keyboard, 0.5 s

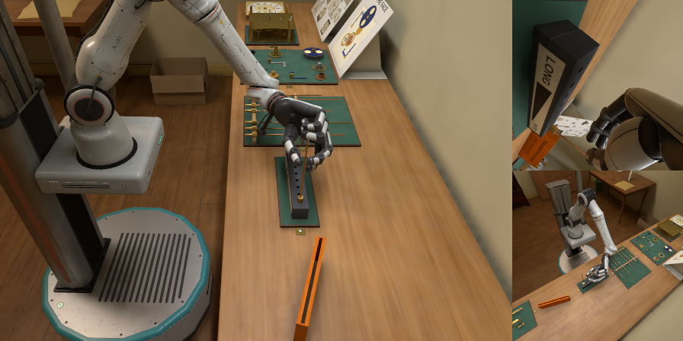R 126 611 716, -12 3 -99, 99 9 -12, 7, tips 21 52 176, 34 81 178, 9 81 178, -14 58 86, -31 56 78. Base. Camera 743, 1 67 74, 100 -1 0

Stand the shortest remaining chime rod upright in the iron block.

> a5 r8 w61 i13 q12 j10 ring 0 -3 6 little 1 -2 6
